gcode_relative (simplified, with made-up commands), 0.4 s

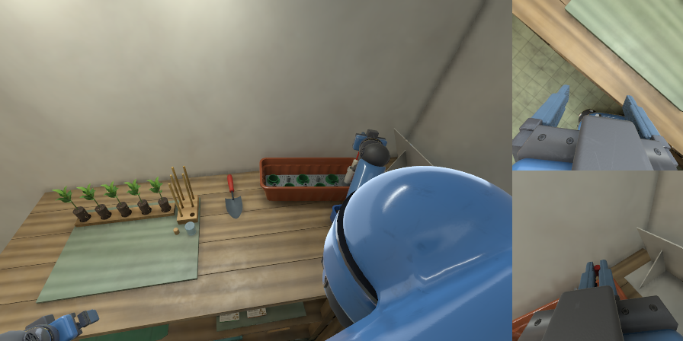R 386 -818 308, 51 -80 -31, -84 -54 0, 11. L 469 221 148, 42 0 -91, 0 -100 0, 94. Base. Camera 95 -52 792, 57 -46 -68, -62 -78 0

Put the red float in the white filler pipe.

T1 G91 G1 X2.7 Y-3.0 Z-6.8 A-3.0 B-1.6 C0.0 S0.0
